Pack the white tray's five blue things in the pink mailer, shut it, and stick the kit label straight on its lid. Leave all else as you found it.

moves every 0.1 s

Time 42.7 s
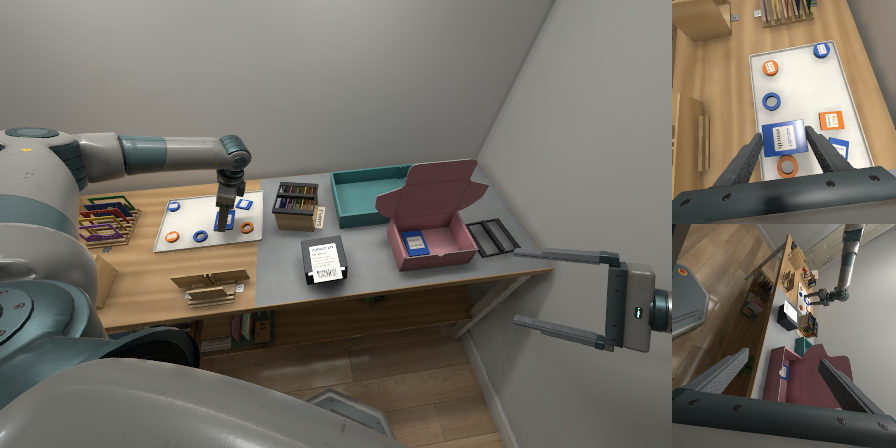C551 R584623312429552547491427568128e646597197 L406667392461592496490500599078e375570342 E521551

L543463479500512500500e505487507
L551460477500514500500
L556461475500516500500
L559464476500517501500
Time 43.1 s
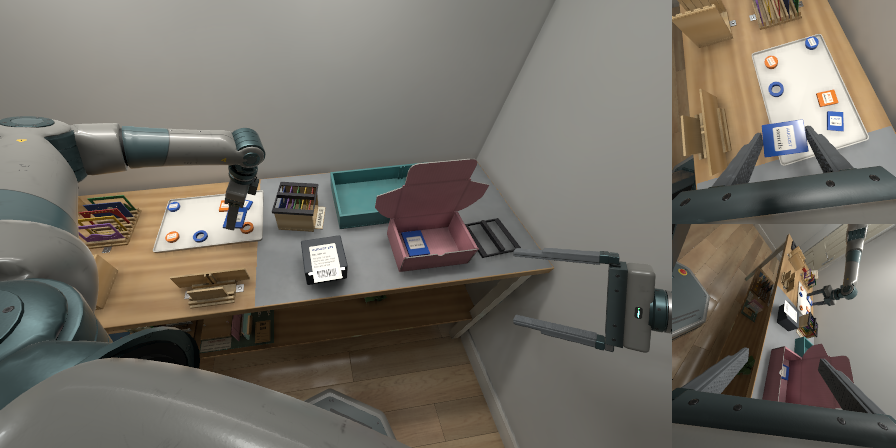C551 R584623312428552547491427568128e646597197 L420656386461592502504500600078e377566344 E521551

L562467476500518500500
L565472477499519500500
L567476479499520500500e541497526
L569482480499522500500e547500527
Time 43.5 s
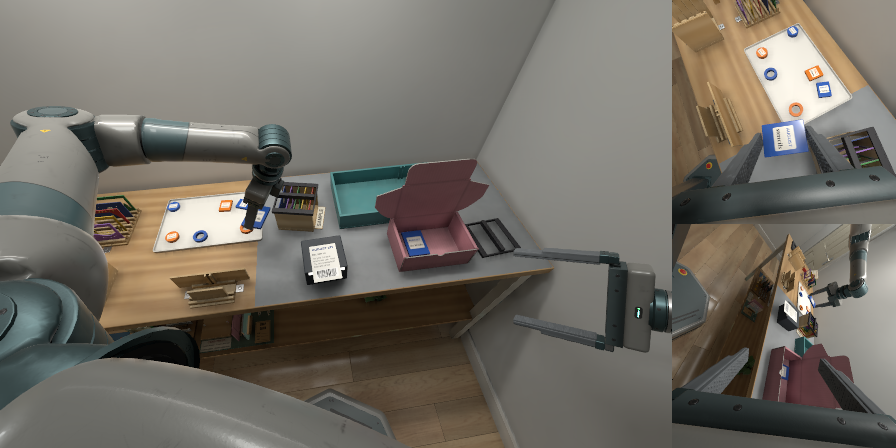C551 R584623312429552547491427568128e646597197 L440646379462592510524500597078e386565350 E521551

L570487482500522500500e551500527
L572492483500523500500e556503526
L573496484500523500500
L574499486500523500500
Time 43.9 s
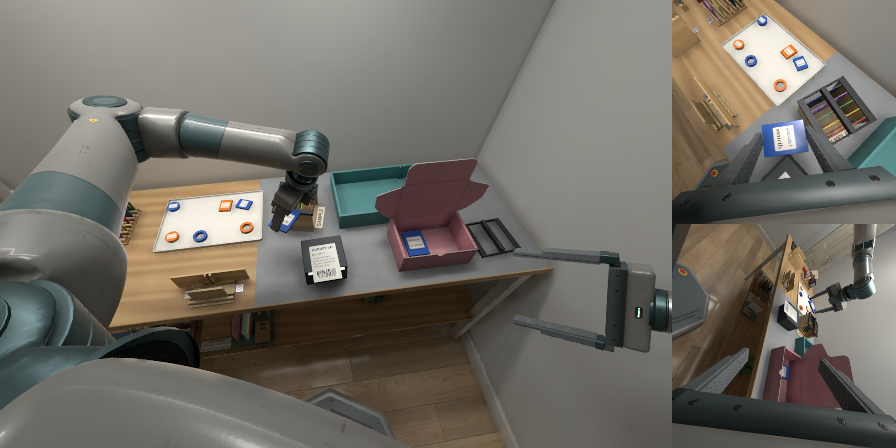C551 R583623312428552547491427568128e646597197 L462643373465592519547500588078e402566358 E521551

L574501488500523500500
L574502490500524500500
L575503492500524499500e566505512
L575504493500524499500e566503509
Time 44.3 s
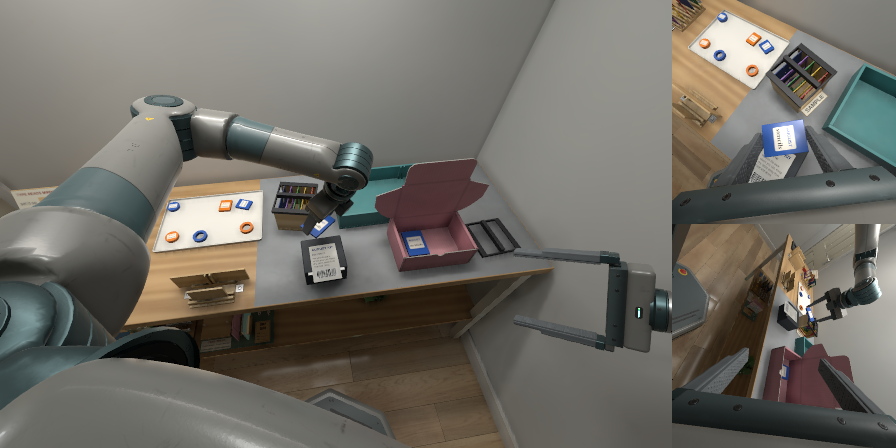C551 R583623312428552547491427568128e646597197 L485644370470592527568500574078e422568363 E521551

L576504495500523499500e566502506
L575505496500523499500e564502503
L575506497500522499500e563502500
L575506498500522499500
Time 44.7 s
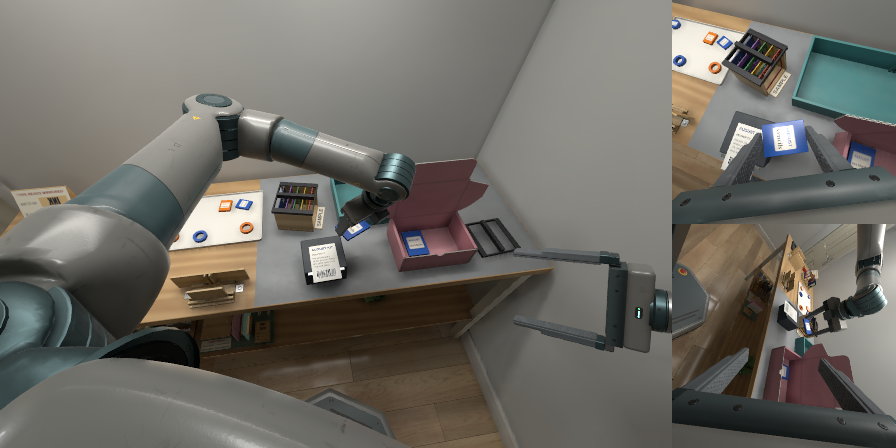C551 R583623312428552547491427568128e645597197 L509646369478592533584501555078e442569365 E521551

L575506500500521499500
L575506500500520499500
L575507501500519499500
L575508500500518499500
